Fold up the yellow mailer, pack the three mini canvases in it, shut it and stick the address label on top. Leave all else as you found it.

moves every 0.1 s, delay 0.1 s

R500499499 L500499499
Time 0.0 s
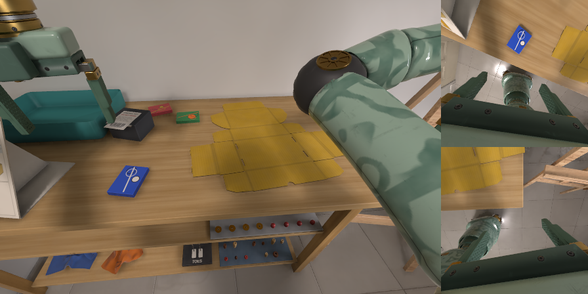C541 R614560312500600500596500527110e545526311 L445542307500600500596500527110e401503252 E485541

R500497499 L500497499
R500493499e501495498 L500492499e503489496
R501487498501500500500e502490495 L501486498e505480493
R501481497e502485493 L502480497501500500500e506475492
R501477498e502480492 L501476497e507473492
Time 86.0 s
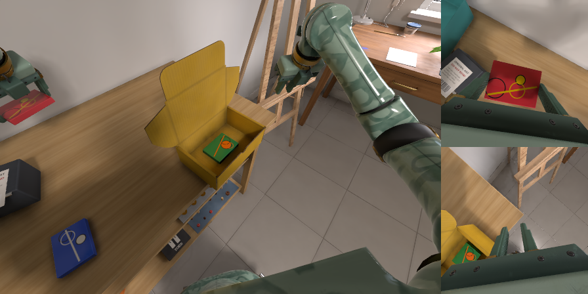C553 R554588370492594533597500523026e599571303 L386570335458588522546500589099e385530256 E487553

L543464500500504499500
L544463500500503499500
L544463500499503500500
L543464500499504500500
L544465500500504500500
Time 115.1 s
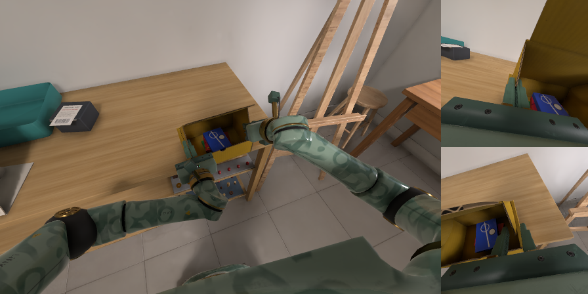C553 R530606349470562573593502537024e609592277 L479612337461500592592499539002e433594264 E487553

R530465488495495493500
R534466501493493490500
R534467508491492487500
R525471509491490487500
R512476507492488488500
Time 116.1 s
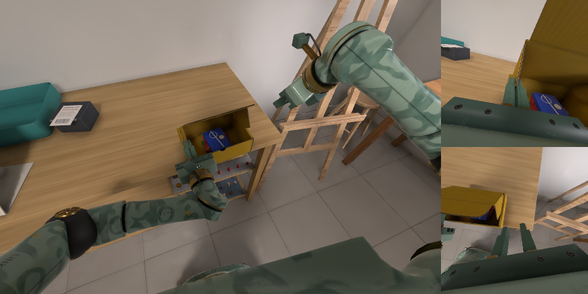C553 R546580348476585546568481571024e616565295 L479612337461500592592499539002e433594265 E487553

R490489500495485489500
R488490500495486489500
R488490500494486490500
R488491499494485490500
R487492499495485490500
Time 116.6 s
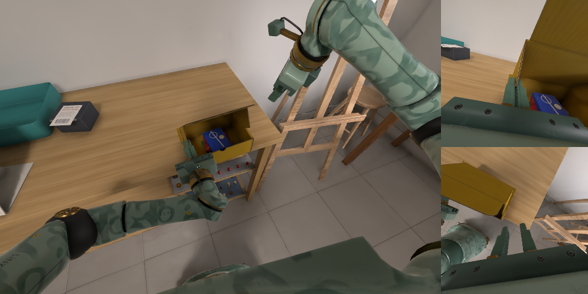C553 R540575348483593532541478588024e607556306 L479612337461500592592499539002e433594265 E487553

R484492498495485491500
R481492497494484492500
R476494496494484493500
R471496494494484494500
R468498493493483495500
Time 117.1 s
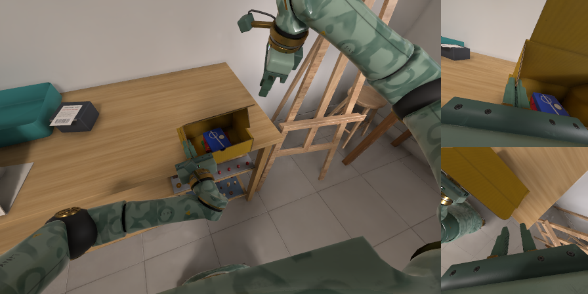C553 R529572347491598518510483598024e594548314 L479612337461500592592499539002e433594265 E487553

R467499492493483496500e470485512
R467500491493484496500e471481510
R467501491493484496500e468484509
R467501492493483496500e466488507
R468503492493483496497e464488506
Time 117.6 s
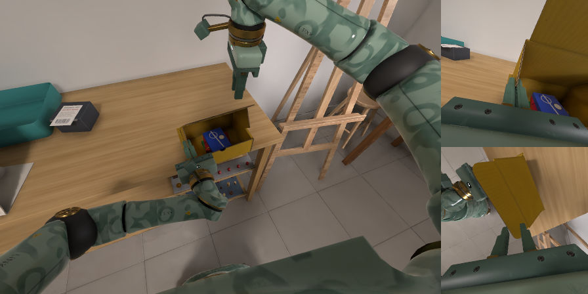C553 R512572342497600502478497597024e576540319 L479612337461500592592499539002e433594265 E487553

R471508493494487497500e469496503
R475516494495492498500
R480523496497496498500
R485528496498499499504
R494525492501500501500
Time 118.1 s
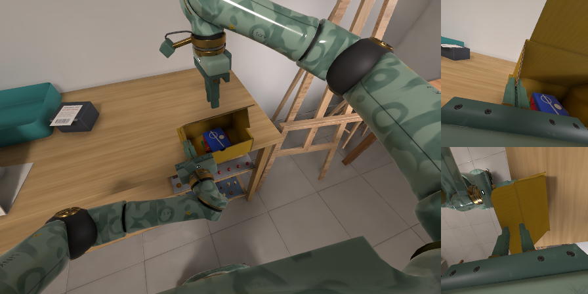C553 R498580339504600492461508592021e562543320 L479612337461500592592499539002e433594265 E487553

R502521489503500502518
R504520493506500502500
R501522499508501503510
R499525505510501504500
R497525509512500505495e506534492
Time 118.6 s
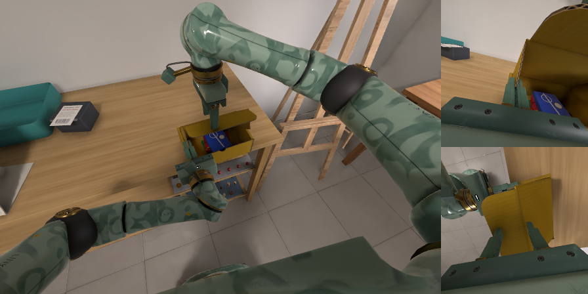C553 R497592337499600501461499592052e567555318 L478613337461500592592499539003e433594265 E487553

R496522513515500505500e504535490
R495520514515500505500
R497515511510501504500
hold
hold
